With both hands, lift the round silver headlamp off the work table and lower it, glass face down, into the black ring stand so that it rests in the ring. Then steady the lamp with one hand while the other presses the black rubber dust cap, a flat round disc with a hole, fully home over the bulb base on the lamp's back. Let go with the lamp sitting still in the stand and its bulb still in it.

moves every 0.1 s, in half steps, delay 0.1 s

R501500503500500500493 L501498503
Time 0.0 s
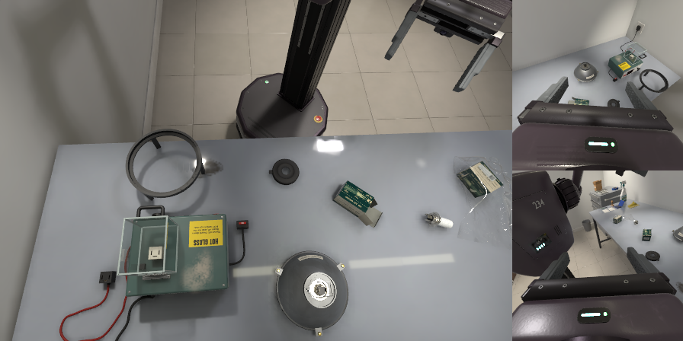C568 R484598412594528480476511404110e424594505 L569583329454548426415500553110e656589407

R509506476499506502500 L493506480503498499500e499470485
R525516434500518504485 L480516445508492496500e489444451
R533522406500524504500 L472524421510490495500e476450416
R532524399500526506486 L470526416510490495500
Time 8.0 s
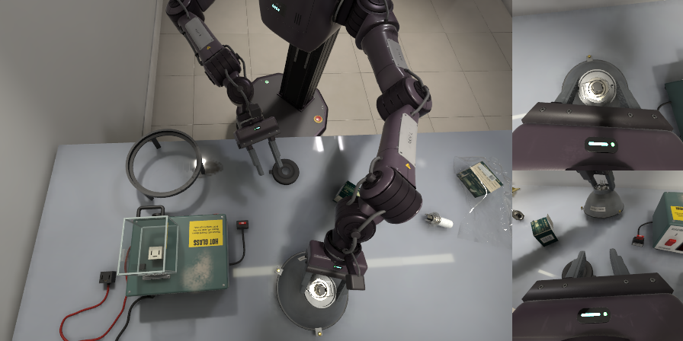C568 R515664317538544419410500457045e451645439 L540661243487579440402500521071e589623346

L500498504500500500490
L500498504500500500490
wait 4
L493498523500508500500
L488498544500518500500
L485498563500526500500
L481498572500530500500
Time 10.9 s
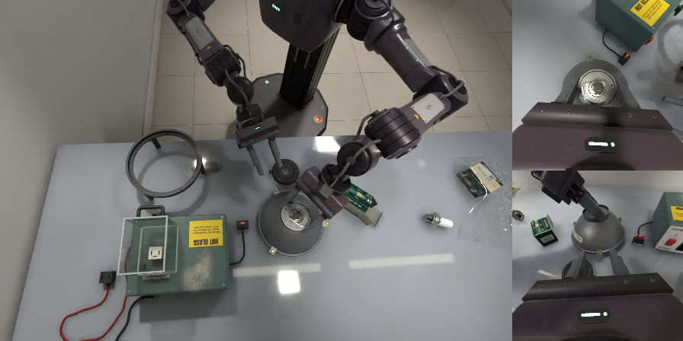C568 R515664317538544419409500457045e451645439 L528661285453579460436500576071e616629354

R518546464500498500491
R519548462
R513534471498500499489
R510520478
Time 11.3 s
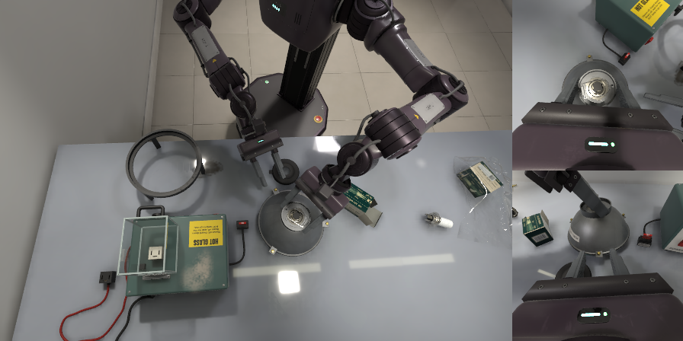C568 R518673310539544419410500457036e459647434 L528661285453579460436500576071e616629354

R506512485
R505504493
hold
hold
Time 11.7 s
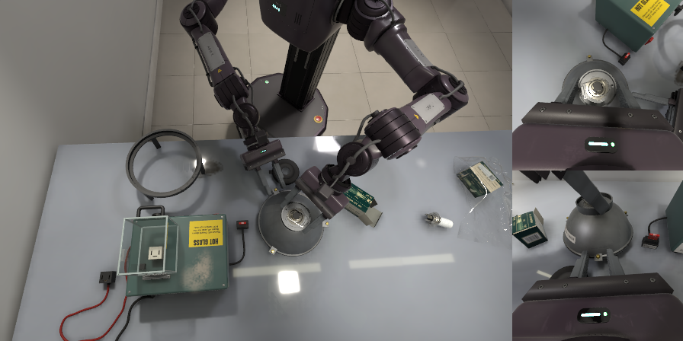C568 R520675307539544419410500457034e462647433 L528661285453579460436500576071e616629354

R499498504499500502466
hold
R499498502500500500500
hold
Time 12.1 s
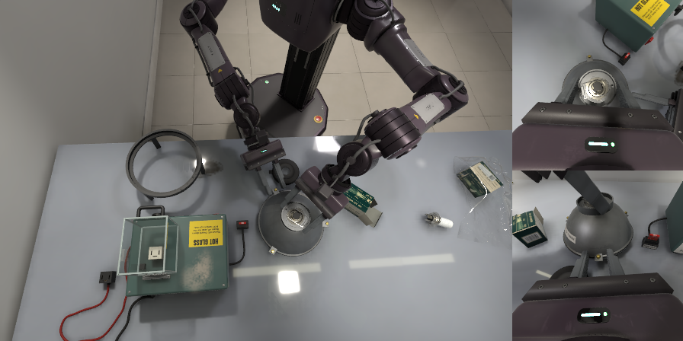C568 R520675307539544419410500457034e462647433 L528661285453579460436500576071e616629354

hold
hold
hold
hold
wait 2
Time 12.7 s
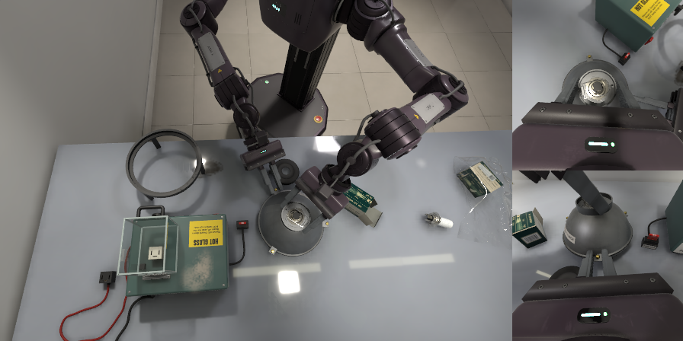C568 R520675307539544419410500457016e462647433 L528661285453579460436500577071e616629354

R499482504 L497482503
R496462505 L494462504
R491436507 L489434507
R484420513e495482496 L482418513497500501500e471466487
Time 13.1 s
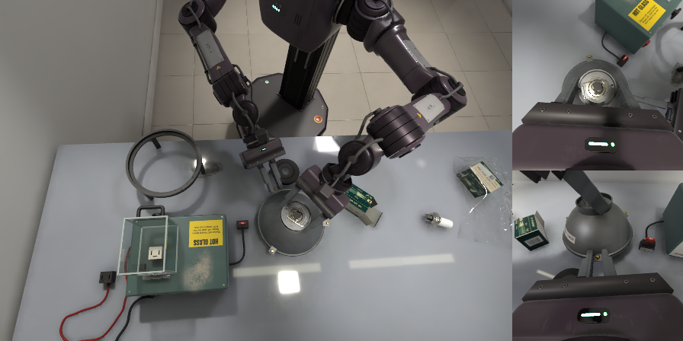C568 R519669307539545419410500457016e460644433 L527655285453579461436499577071e613627352

R466418521e476472508 L463416520e466452487
R449426528498502499500 L445426526e459448489
R439440532 L432438532496502500500e453452489
R433448535498502499500 L427446535496502500500e453448493
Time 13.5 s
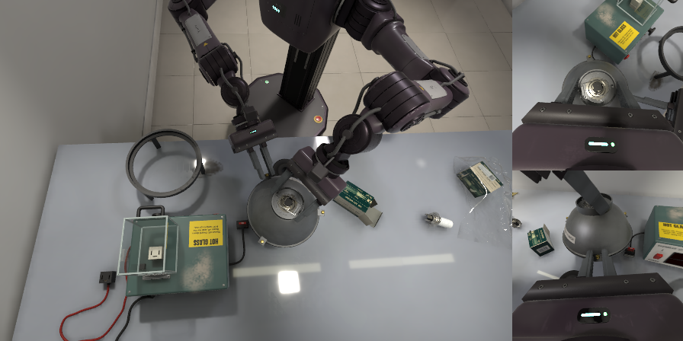C568 R508654312537544419409500458016e452638437 L516640290452579462436499577071e605616350

R428460537498502499500 L422458537497502501500e454444498
R425468540498502499500 L419468538497502501500e452446501
R422480541498502499500 L419478540497502501500e452452503
R422490541499502497500 L417488539497502501500e448454506
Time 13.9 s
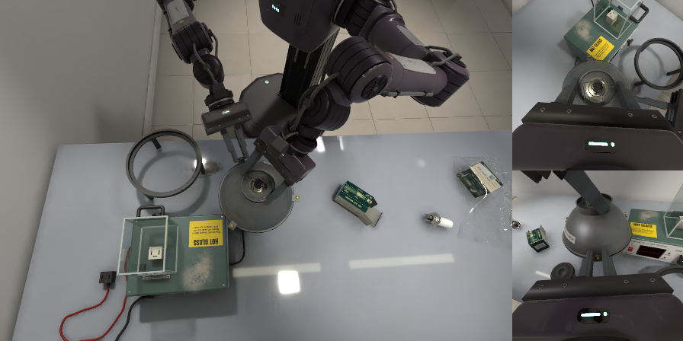C568 R491648320536544418408499460016e442637446 L498634298452579463438499578071e595604350

R422496541 L417492539496504500500e445454509
R421496541500502500500 L417492539e439466509
R421496541500502500500 L419492540e433480507
R422498541500502500500 L419494540497502501500e429488507
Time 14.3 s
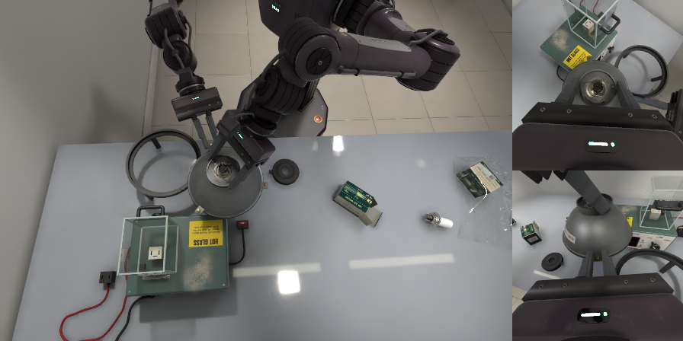C568 R473647328534544417408500462016e434638456 L479633306451579464440499580071e582596352

R421500541 L419496540497504503500e426490509
R420502543498502499500 L418496542
R420502543498504499500 L418496542496502500500
R421502541 L416498541497504501500
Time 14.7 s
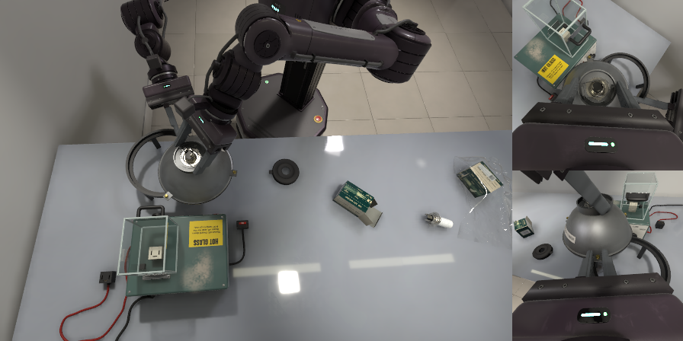C568 R455648336532543416407500464016e429638467 L461634314450579464442500581071e566594355

R423506539500504500500 L419504538
R428512537 L426510536497502501500
R444516530 L444512530
R463518520 L463514520
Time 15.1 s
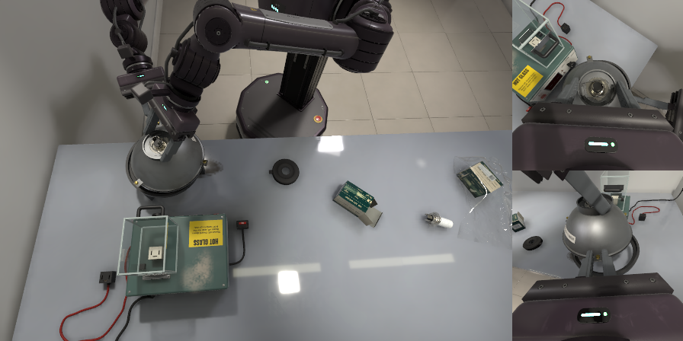C568 R439651344531543415406500466016e426639476 L444637321450579465443500582071e551595360

R484510509 L484508509
R499502504 L499500504
R504498501 L504494501
hold
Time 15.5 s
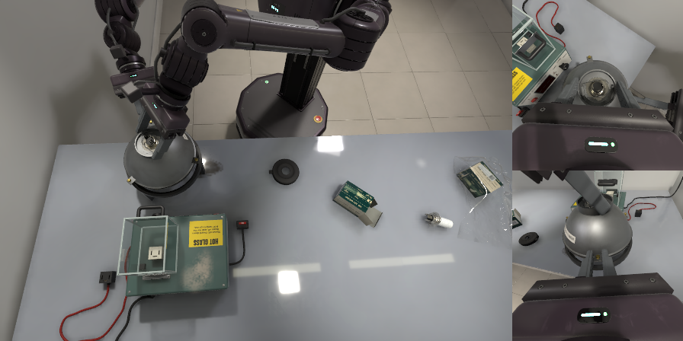C568 R436652345531543415406499466016e426639477 L442638322449579465443500582071e549595361

hold
hold
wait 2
R504502501 L504498501497500503500
R504506501497500501500 L505502504496500505500
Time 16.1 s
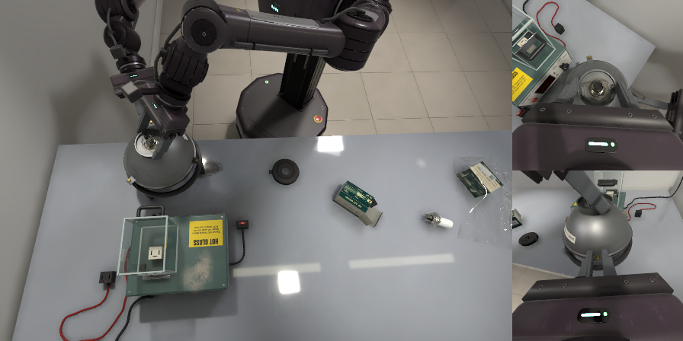C568 R436653345531543415406499466016e426639477 L442638322449579465443500582071e549595360

R504508501497500503500 L506504502495500507500
R502508501497500503500 L505502504493500506500
R504506501497500503500 L506502502
R504508501 L503504503
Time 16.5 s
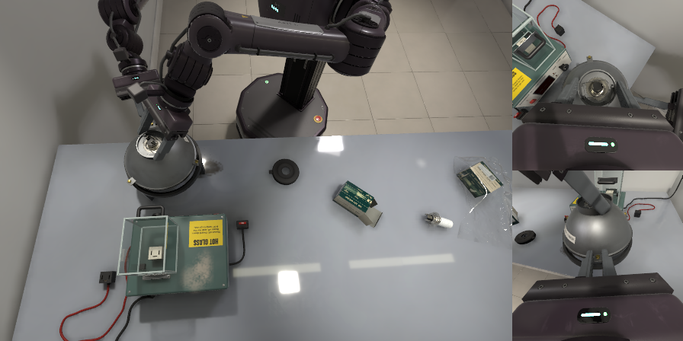C568 R436655345530542414406496466016e426641478 L442640322447576462443501582071e552597358

R504508501 L504504501
R504508501 L504506501
R503508503 L504506501
R503508503 L504504501
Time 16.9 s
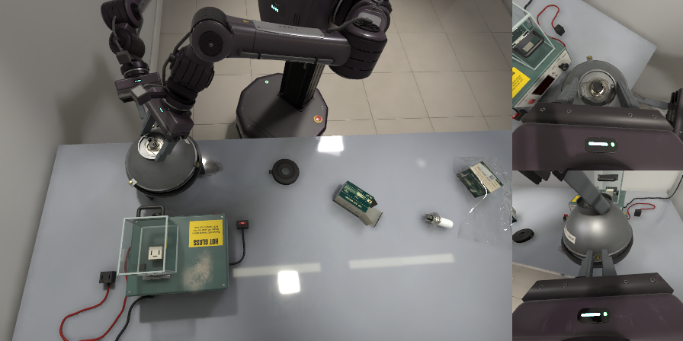C568 R436657345529542414406496466016e426642478 L442643322447576462443501582071e553598357

R504508501 L504504501
R501508503 L504504501
R501508503 L503504503
R501508503 L503504503
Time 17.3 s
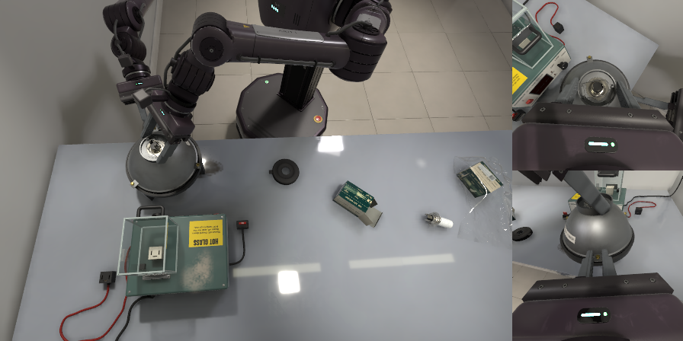C568 R436660345529542414406496466016e426643478 L442645322447576462443501582071e553599357

R503506503 L503504503
hold
hold
R502502501
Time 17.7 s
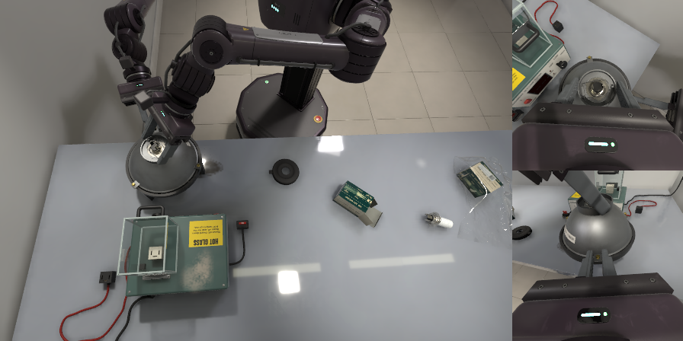C568 R436661345530542414406496466016e426643479 L442646323447576462443501582071e553599357

hold
L502500501500500500528
hold
hold
hold
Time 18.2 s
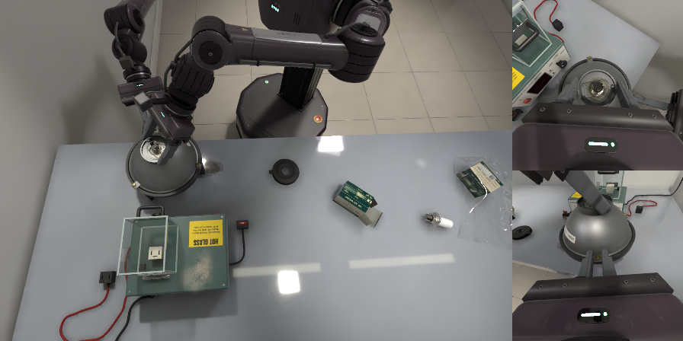C568 R436661345530542414406496466016e426643479 L442646322447576463443500582071e552600357

hold
hold
hold
hold
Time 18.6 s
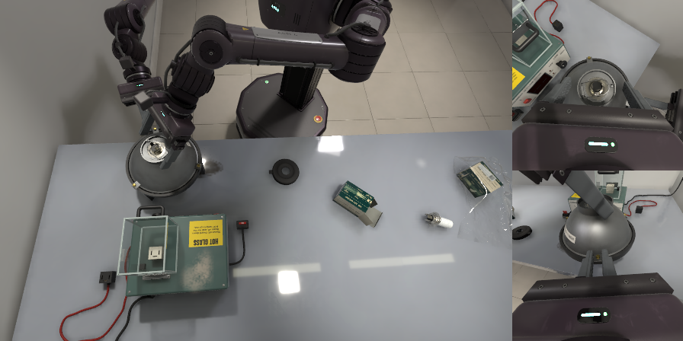C568 R436661345530542414406496466016e426644478 L442646322447576462443501582099e553600357

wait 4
L504500501
hold
L504498501
hold
hold
L517460511
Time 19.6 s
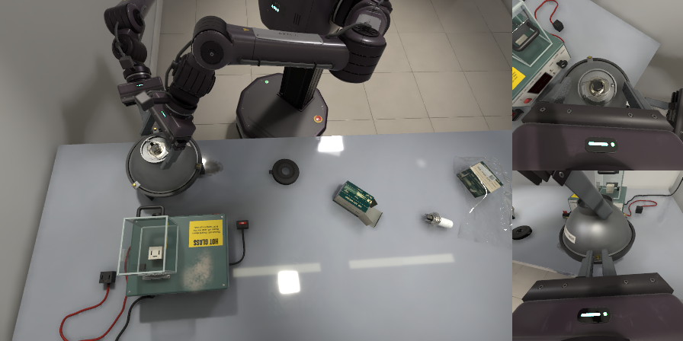C568 R436661345530542414406496466016e426644478 L443646323447576462443501582099e553600357

L535426520500500500503
L562438517
L586474511503500499505e571488482
L597496502503498499500
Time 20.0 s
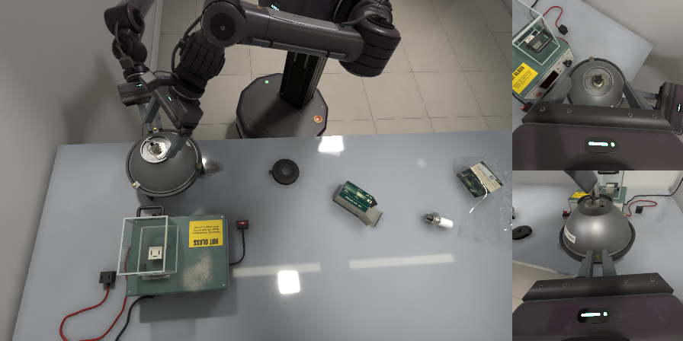C568 R436661345530541414406496466016e426644478 L452635326447576462443501582099e564594355

L600508501503498499500
L600516501
L600516501503498497505
L600514501
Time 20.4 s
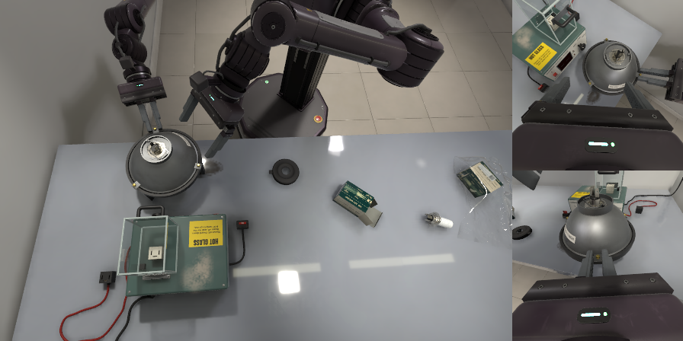C568 R436661345530541414406496466016e426644479 L474637326448577463442500582108e585598351

L600516501
L598522501501498496500
L594532501
L587544503e578536514
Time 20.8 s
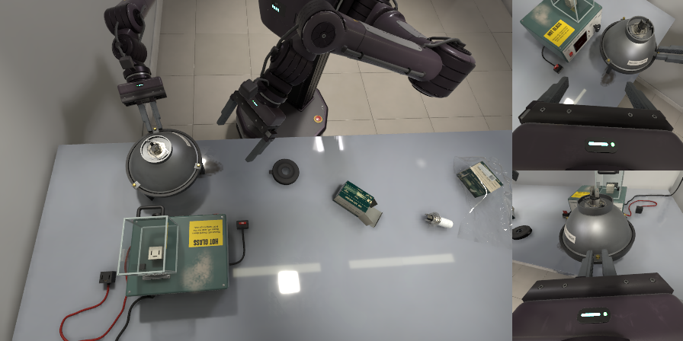C568 R436661345530542414406496466016e426644478 L496642326450578463441500581109e604605352

L583556501503498499500
L578560502503498499500
L577562501
L576560503501500498500
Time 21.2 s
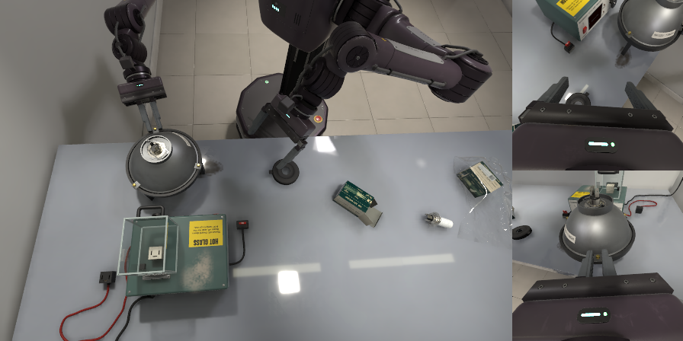C568 R436661345530542414406496466016e426644478 L514654327451579463440500580109e622616358

L574558502501498496500
L563552502
L549540501
L530520501
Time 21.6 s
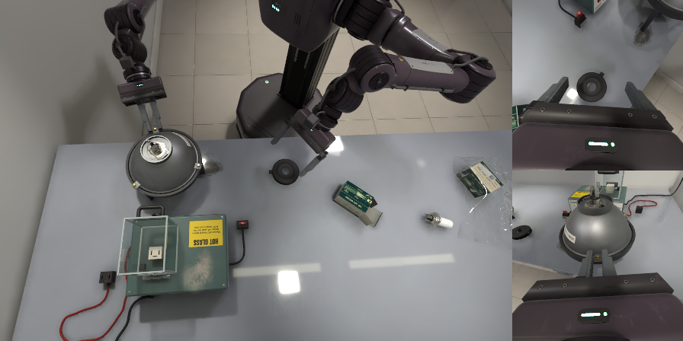C568 R436661345530542414406496466016e426644478 L529667327452580463439500580109e634625366

L510506502
hold
hold
hold
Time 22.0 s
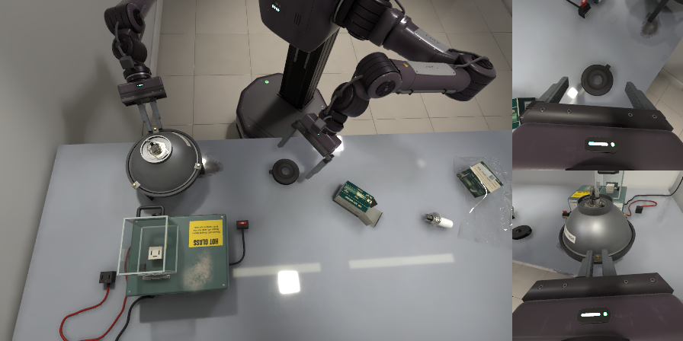C568 R436661345529542414406496466016e426644478 L531669327452580463439500580109e635625367

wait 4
L499498504
hold
hold
hold
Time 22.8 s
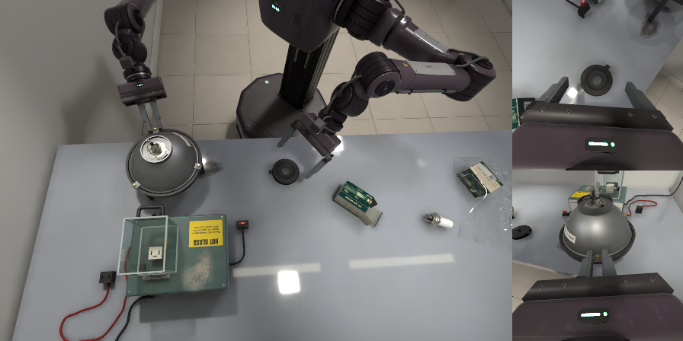C568 R436661345529542414406496466016e426644478 L531668327452580463439500580109e635625367

L489524494502500501500
L479550488
L481552489
L486538491500500500494
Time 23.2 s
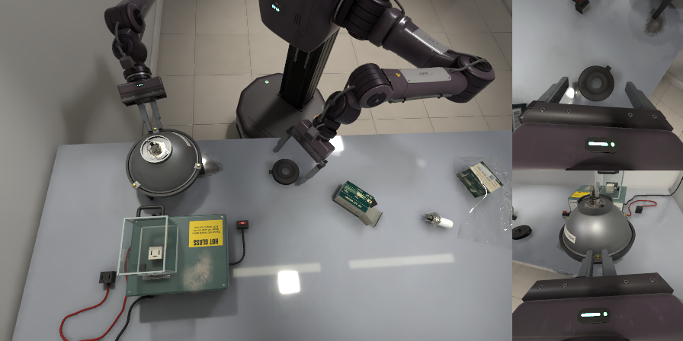C568 R436661345529542414406496466016e426644478 L527677325452580464439499580109e633625365

L489526494
L493518495
L496510499
hold
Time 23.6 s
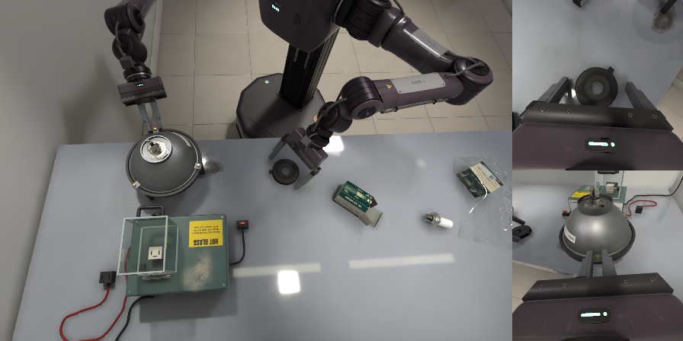C568 R436661345529542414406496466016e426644478 L526681323452580464439499579103e631625364

hold
L499498502500500500460
L501498503500500500460
L501498503500500500460
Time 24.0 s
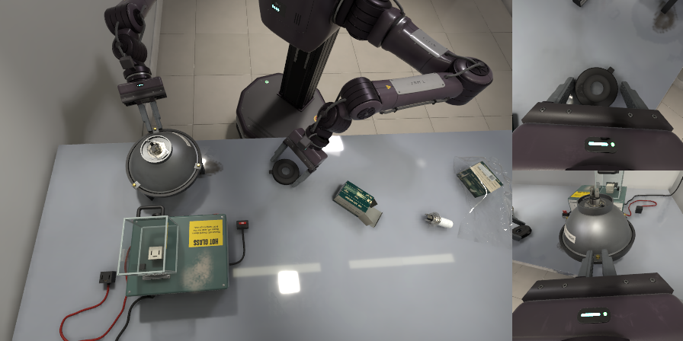C568 R436661345529542414406496466016e426644478 L526681323452580464439499579075e631625364

L499498502500500500490
L499498502500500500482
hold
hold
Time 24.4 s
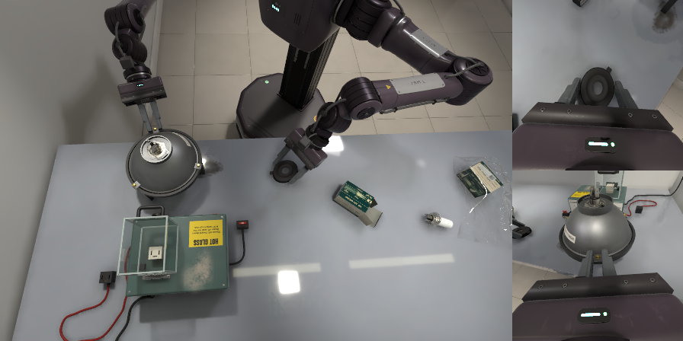C568 R436661345529542414406496466016e426644478 L526681323452580464439499579065e631625364

hold
hold
hold
L499498502498500499497
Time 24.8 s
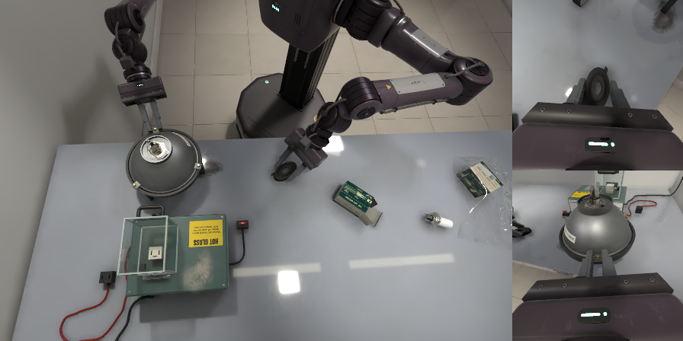C568 R436661345529542414406496466016e426644478 L526681323452580464439499579046e631625364

hold
L501498503500500500500
hold
hold
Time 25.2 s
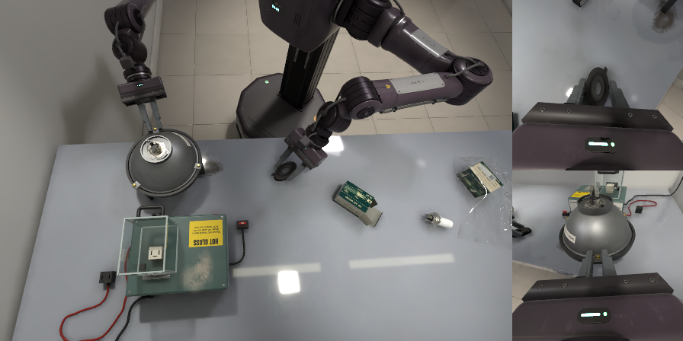C568 R436661345529542414406496466016e426644478 L526681323452580464439500579044e631625364

hold
L499482502
L499464502
L499442502
L496422500
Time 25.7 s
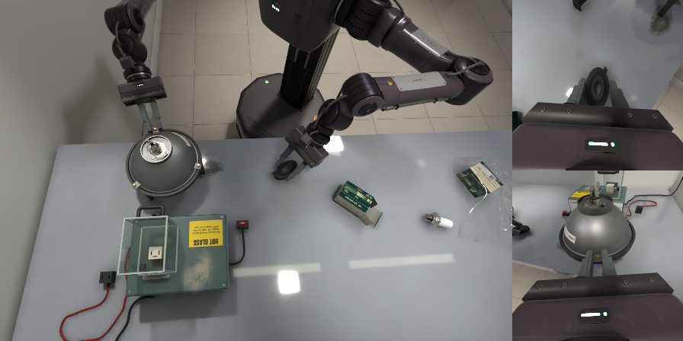C568 R436661345529542414406496466016e426644478 L526676323452580464439500579044e631624364

L474414501e466464477
L452414501
L438420500
L429428501
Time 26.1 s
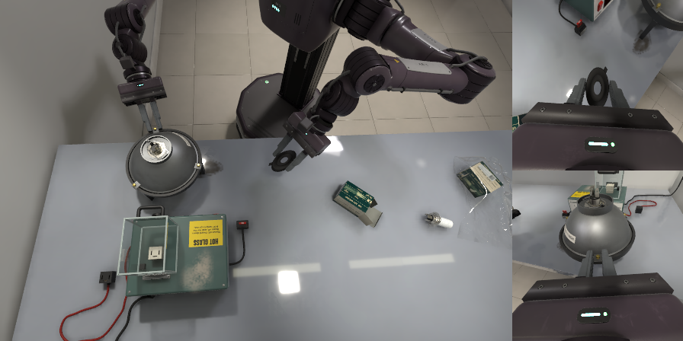C568 R436661345529542414406496466016e426644478 L519658323452580464439500579044e621615357

L423430501
L422430503e420440480
L422432503e423428495
L422436503e426416510
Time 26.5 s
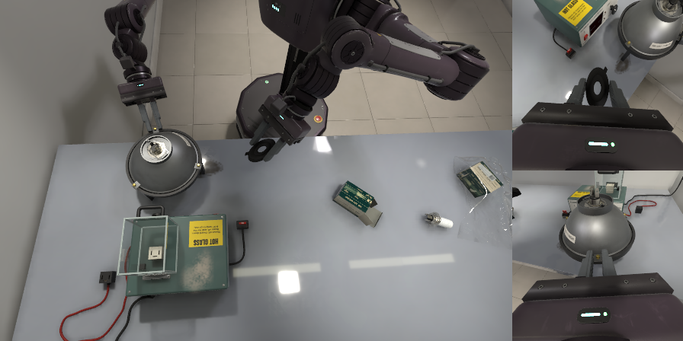C568 R436661345529542414406496466016e426643478 L502642323452580464439499580044e603601353

L414452502e418428514
L406470501e409452509
L401488501e402472506
L399496501e398482509
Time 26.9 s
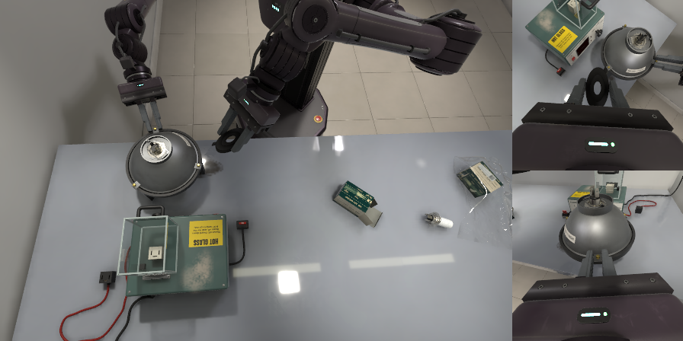C568 R436661345529542414406496466016e426643478 L482634323453581464439500579044e584589356

L399500502
L399498502
L399500501
L403504502
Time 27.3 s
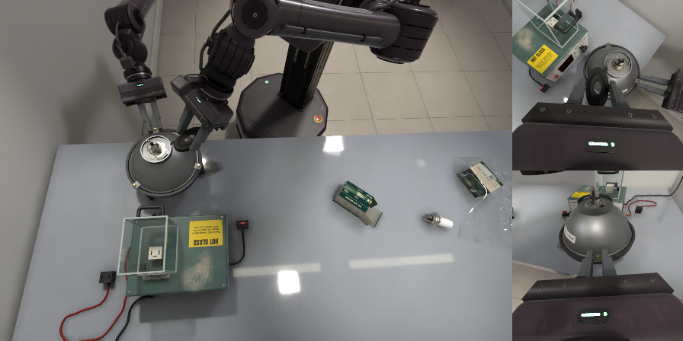C568 R436661345529542414406496466016e426643479 L459633323453581464439500579044e561587360

L418516501
L440524501
L468528499
L494524500
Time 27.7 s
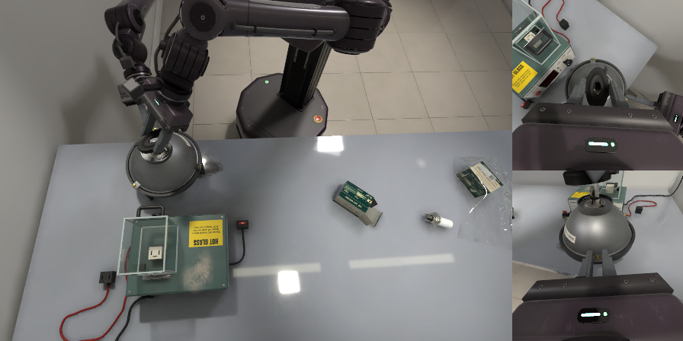C568 R436661345529541414406496466016e426644479 L442638323453581464439500579044e547590365

L504514500
L504504501
hold
L504500501500500500490
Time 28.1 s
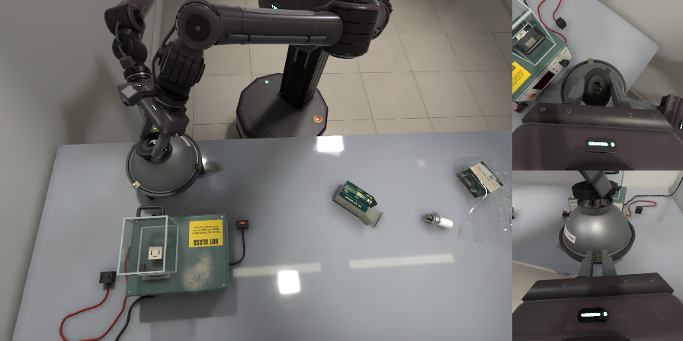C568 R436661345529541414406496466016e426644479 L442641323453580464439500579053e547591364

L504500500500500500490
L502500501500500500490
L502498501500500500490
L504498501500500500490
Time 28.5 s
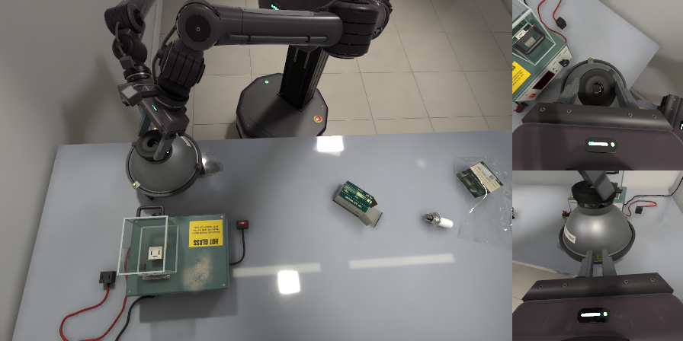C568 R436661345529541414406496466016e426644479 L441641323453580464439500579070e547591364

L504498501499500502490
L502500501499500502490
L502500501500500500490
L502498501500500500490
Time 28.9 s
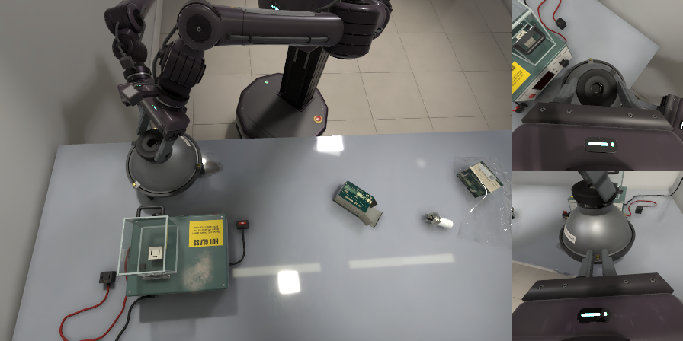C568 R436661345529541414406496466016e426644479 L442641322452580464439500579077e547592364

L504498501500500500490
L504498501500500500490
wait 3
L504500501
hold
L504500500
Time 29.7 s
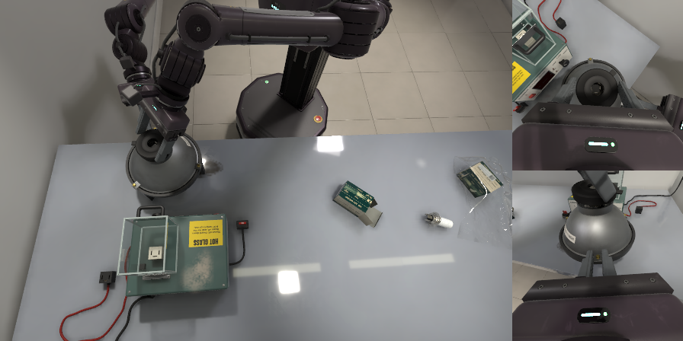C568 R436661345529541414406496466016e426644479 L442641323452580464439500579078e548591364

hold
hold
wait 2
L505498498
L506500496
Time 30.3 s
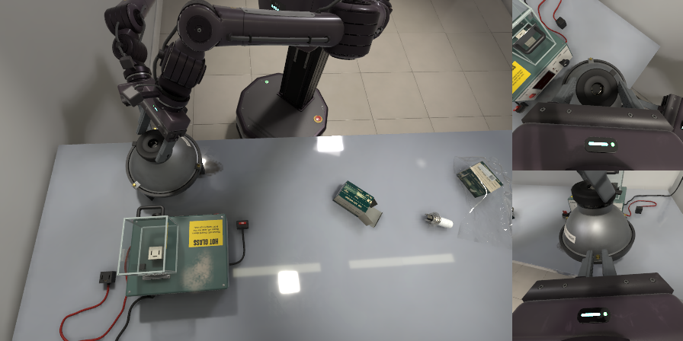C568 R436661345529541414406496466016e426644479 L442641322452580464439500579078e548592363

L505504498502500501500
L504506500505500504500
L504506500508500507500
L505506498510500508500
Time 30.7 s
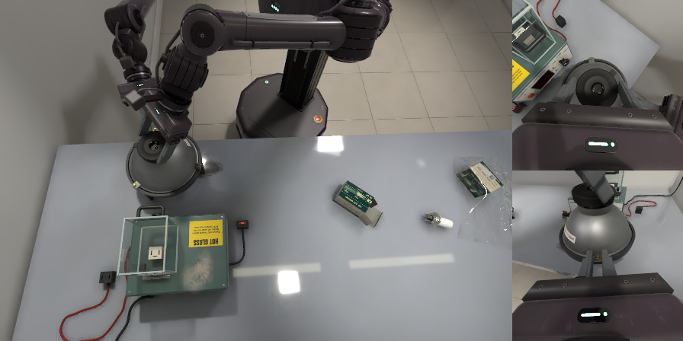C568 R436661345529541414406496466016e426644479 L443642322450580467439495579078e550593362

L503506497509500505500
L503508499505500504500
L501506503
L500502506
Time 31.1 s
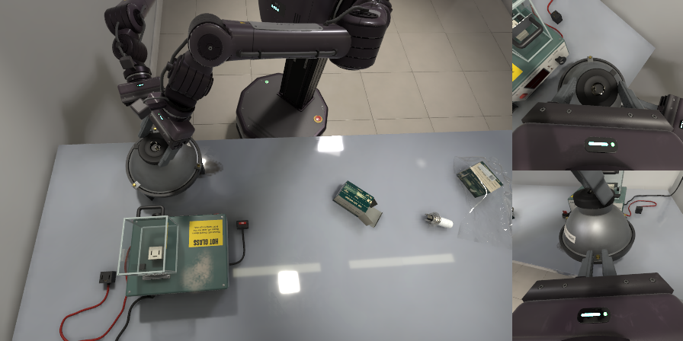C568 R436661345529541414406496466016e426644479 L443643321447580470440490579078e552594360

L497504507
L496504509499502497500
L500504504493502495500
L501502503489500494500
